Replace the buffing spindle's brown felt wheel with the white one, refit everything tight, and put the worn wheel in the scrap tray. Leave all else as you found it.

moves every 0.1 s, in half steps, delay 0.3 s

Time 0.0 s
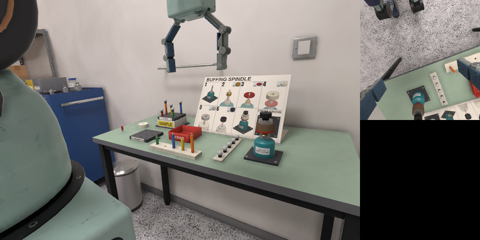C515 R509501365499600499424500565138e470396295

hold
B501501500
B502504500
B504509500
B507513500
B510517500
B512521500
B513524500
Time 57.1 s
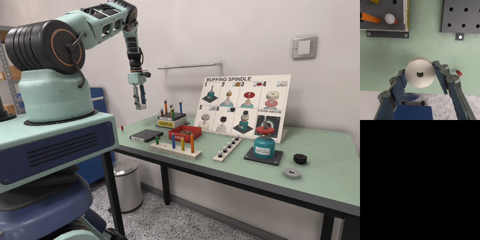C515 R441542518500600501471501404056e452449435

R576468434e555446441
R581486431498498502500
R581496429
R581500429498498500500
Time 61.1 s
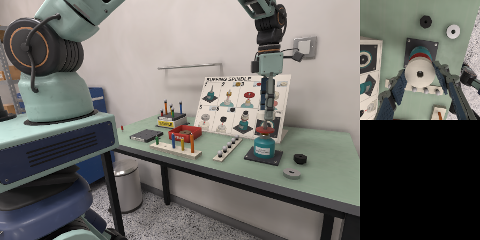C515 R570539404500600500482500402056e505431358

R502526500
R502518500500500500522
R502508500
hold
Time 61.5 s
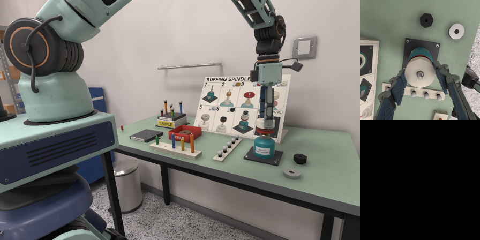C515 R570546404500600500483500402056e507433358

hold
hold
hold
R500474500
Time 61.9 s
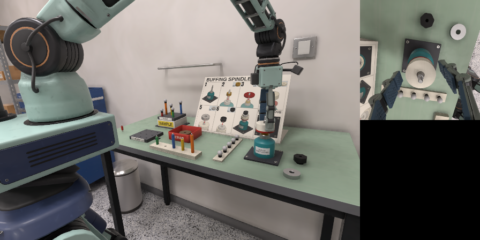C515 R570547404500600500482500402078e508435359

R500448498500502500486
R501438494
R502446484500504500500
R508460457
R512478429500504500500
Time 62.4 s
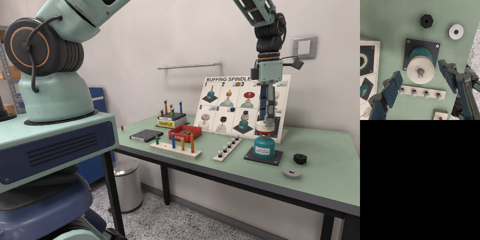C515 R570542404500600500482500402078e506432358

R517494410500506502500
R520508406500508502500
R519532412500506500500
R515556425500506500500
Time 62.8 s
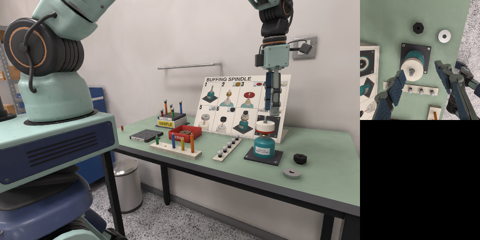C515 R572533395501600500479500402064e503427353

R510576447500506500500
R507592467498506500500
R504596484498506500500
R503592496500506500500
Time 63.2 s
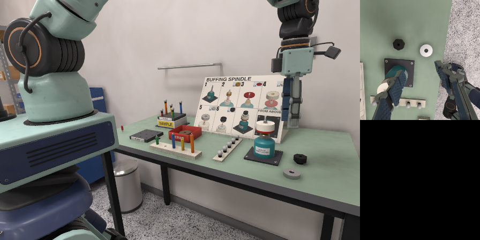C515 R575539376500600501474501403064e504429344

R500576498500504498500
R500556500
R498530502
hold
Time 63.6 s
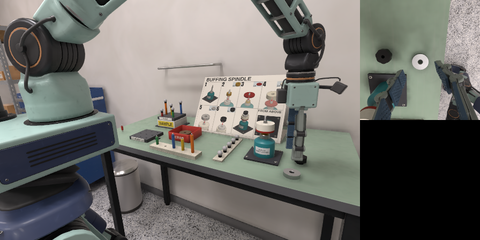C515 R576560371499600500470500405064e510440343

hold
hold
R500512500
R500526500
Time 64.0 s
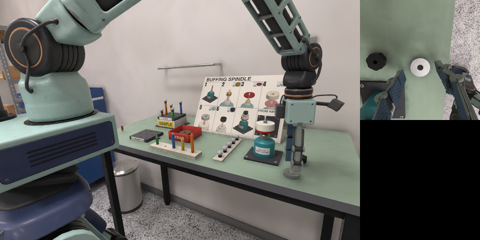C515 R576568371500600500469500405064e512443344

R500528500
R502522500
R500516500
R500512500
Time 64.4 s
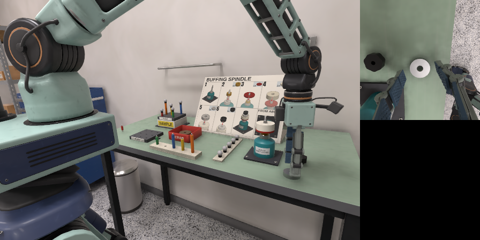C515 R576570371500600500469500405064e513445344

hold
hold
R500500500500500500460
R500500500500500500460
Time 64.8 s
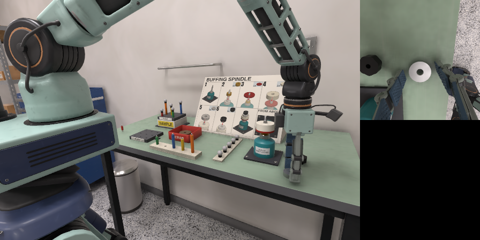C515 R576574371500600500469500405064e514447344

R500500500500500500460
R500500500500500500460
R500500500500500500460
R500500500500500500490
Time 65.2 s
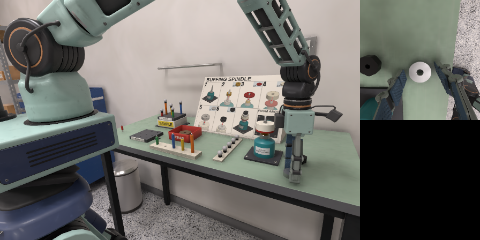C515 R576574371500600500469500405058e514447344

R500500500500500500490
R500500500500500500490
hold
hold
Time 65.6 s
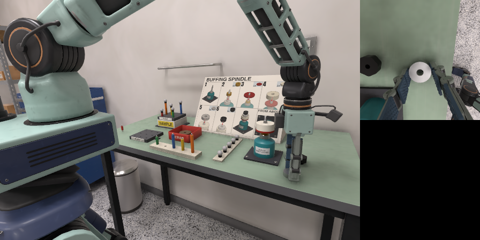C515 R576574371500600500469500405042e514447344

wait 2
R500476500
R500450500
R500424500500498500500
R500408502500494500500
R500396502500494502500
R497394508500494502500
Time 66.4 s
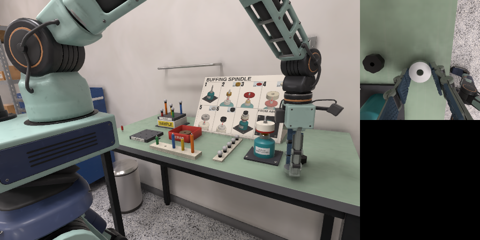C515 R576569371501600500469500405042e513444344

R495400521500494502500
R492408543500492502500
R486434567500492502500
R483458589500494500500
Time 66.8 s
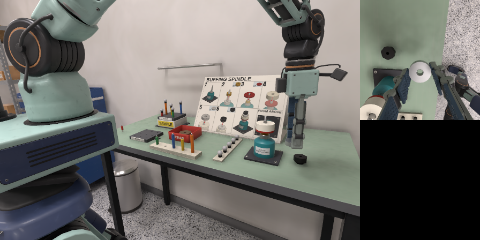C515 R576547372501600500473500404042e506432343

R482482600500494500500
R482498598500494500500e508510542
R485512577500494500500
R488518553
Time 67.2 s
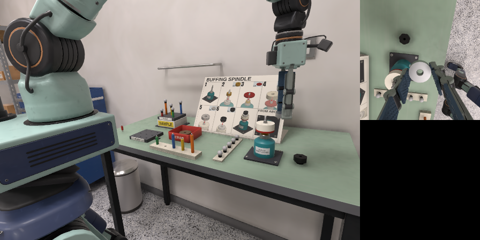C515 R573532386500600500478500402042e502426349

R494512527
hold
R500500498502500500500
hold
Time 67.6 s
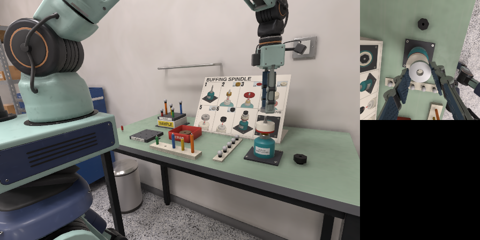C515 R570533403500600499483499402042e504428357

R500502500
R500512500
R502524500
R502532500
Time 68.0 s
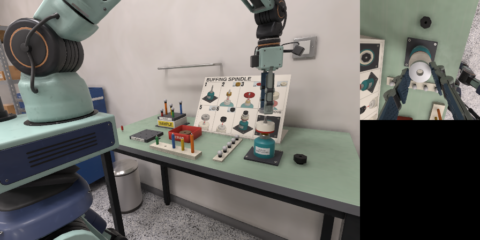C515 R570534404500600500482500402042e504429357

R500534500
R498528498
R500520498500500500517
R502510500
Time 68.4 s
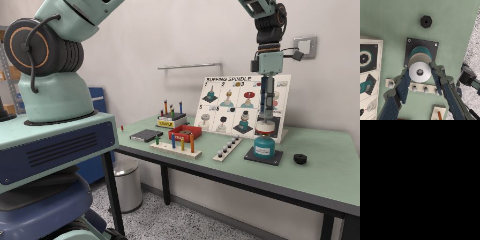C515 R570539404500600500482500402042e506431358

hold
hold
hold
hold
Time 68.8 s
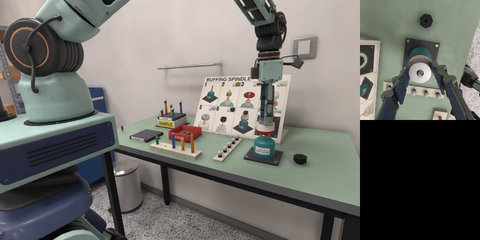C515 R570543404500600500482500402055e507433358

R500478500
R502456498500498500500
R516450488
R532462476500496500500
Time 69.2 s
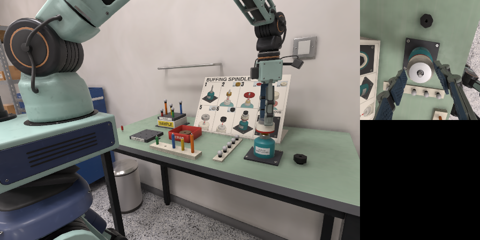C515 R570543404500600500482500402060e507433358

R554480463500494500500
R569498453500494500500
R574522450500494500500
R567544455500494500500
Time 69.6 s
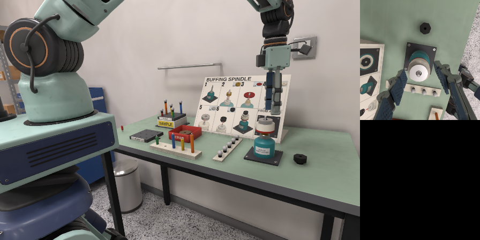C515 R575533400500600500485500401059e505430357

R549568469498494500500
R531586480498494498500
R515592492500494498500
R507588495500494498500
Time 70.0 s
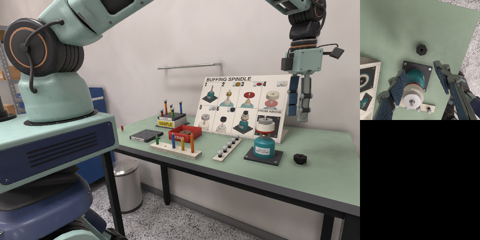C515 R590539390499600501490500401060e513442355

R502574498
R500554502500498498500
R500526502500498498500
hold
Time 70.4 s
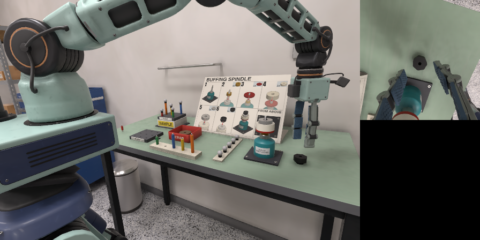C515 R593559388499600500494500400060e518455355

R500500500
hold
R498504500
R498518500
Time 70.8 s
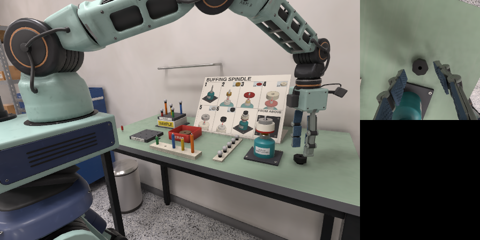C515 R593564388500600500495500400060e519459356

R500534500
R500538502
R500532500
R500522500
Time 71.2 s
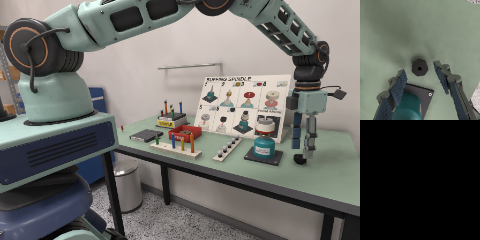C515 R592567388500600500495500400059e519459356

R500512500
hold
R500502500
R500502500500500500460
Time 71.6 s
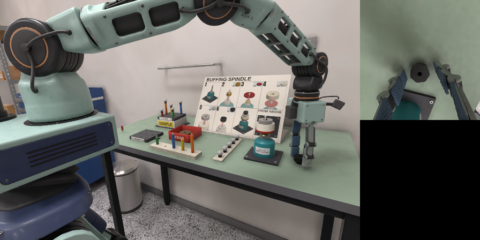C515 R592573388500600500495500400060e520464356

R500500500500500500460
R500498500500500500460
R500500500500500500460
R500500500500500500460
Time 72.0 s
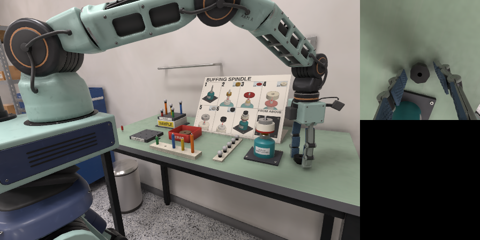C515 R592574388500600500495500400056e520464357

hold
hold
hold
R500480500
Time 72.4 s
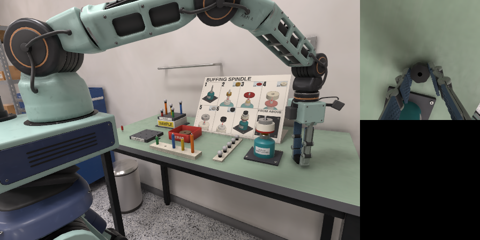C515 R592573388500600500495500400036e520464356

R500456500
R500428500500492500500
R500414500500484502500
R500402500500480502500
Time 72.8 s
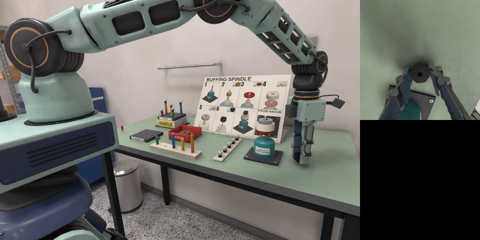C515 R592570388500600500495500400035e520463356

R495402503500480502500
R487400508500478500500
R476408515500478500500e477446491
R460426529498478502500e473448494
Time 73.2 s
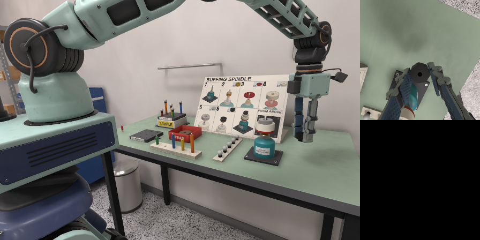C515 R592551389500600500507500400035e517453355

R442448540500480502500
R430474549500480502500
R424494550500480500500
R437512542500486502500
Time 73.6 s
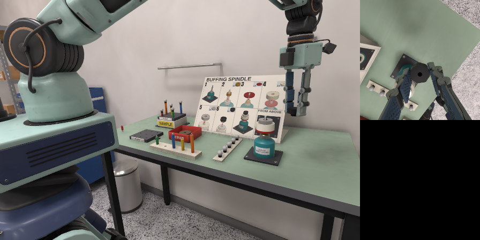C515 R585533393500600500524500403035e512441353

R460516527500494502500
R482512514502498502500
hold
hold
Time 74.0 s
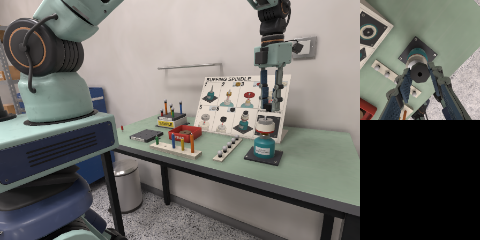C515 R571532403500600499535499406035e505431354

hold
R500508500500490500500
R500516500500480500500
R500518500500478500500
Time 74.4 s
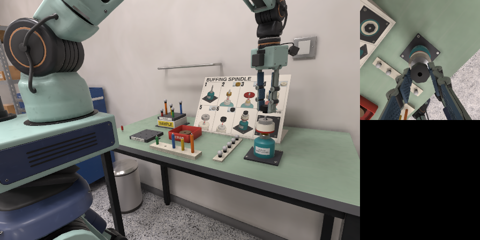C515 R570533404500600500536500407035e505430354

R500516500500478500500
R498514500500480498500
R500512500500484498500
R500506500
